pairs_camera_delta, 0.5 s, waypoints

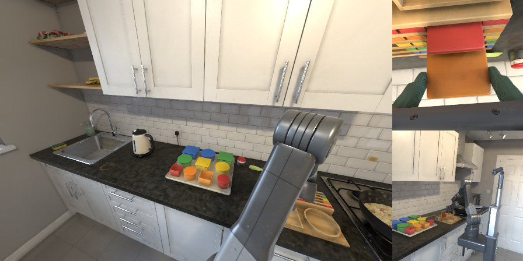R 491 298 735, 27 26 93, -94 -13 31, 89. Base. Camera 691, 0 -92 -40

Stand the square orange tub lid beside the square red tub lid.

position x=+0 y=+13 z=+6 rotation rx=+0.0 ry=-0.1 rz=+0.0 grip=-7 | base forward=+0 left=+0 turn_left=+0.0
